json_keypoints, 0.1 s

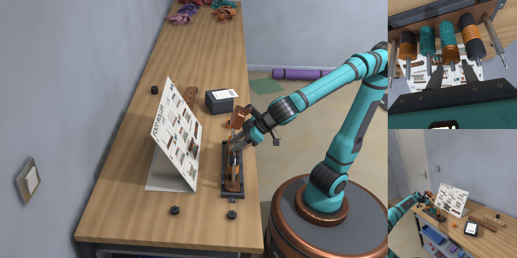R 441 365 993, 67 22 -71, -31 95 0, 44. Base. Camera 178 1403 1824, 31 -75 -58, -93 -38 0
{"arm": {"points": [360.4, 338.9, 1077.4, 450.9, 334.6, 992.5, 431.3, 395.5, 992.6]}, "base": [0.0, 0.0, 0.000]}

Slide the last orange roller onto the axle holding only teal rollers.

{"arm": {"points": [406.3, 323.4, 1109.0, 489.2, 316.7, 1016.8, 469.6, 377.7, 1016.9]}, "base": [0.1, -0.1, 0.000]}
